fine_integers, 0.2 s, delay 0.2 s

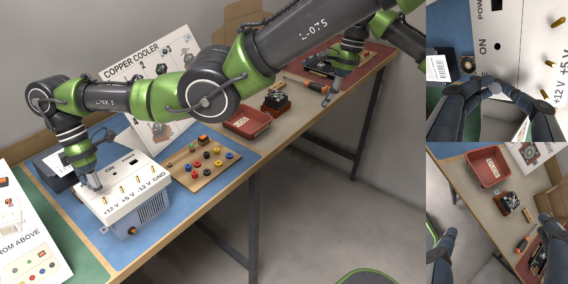R 491 -79 172, 57 14 -81, 80 -30 51, 126, tips 0 -75 146, 12 74 147, -12 74 147. L 555 623 136, 23 1 -97, -97 -6 -23, 11, tips 0 15 144, 12 -13 146, -12 -13 146. Base. Camera -106 679 703, 66 -41 -63, -57 -82 -7
49066,-7927,17200,22030,16885,8290,12610,0,-7487,14558,1151,7369,14672,-1152,7368,14672,55452,62252,13596,-21613,20310,-2473,1106,0,1494,14450,1151,-1346,14602,-1151,-1299,14629,0,0,0

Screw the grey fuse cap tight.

49057,-7922,17204,22032,16885,8295,12610,0,-7483,14560,1151,7360,14675,-1152,7360,14675,55555,62600,13636,-8472,29405,-3336,0,0,330,14005,1152,-553,14289,-1151,-461,14319,20,6,-3
